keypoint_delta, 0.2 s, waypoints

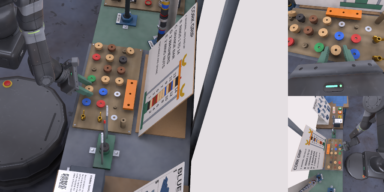R -110 1377 1083, 70 70 11, 17 -1 -99, 42. Base. Camera 1402, 6 79 61, 100 -7 0

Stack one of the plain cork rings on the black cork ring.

R500500500503499485497499514 B500500500
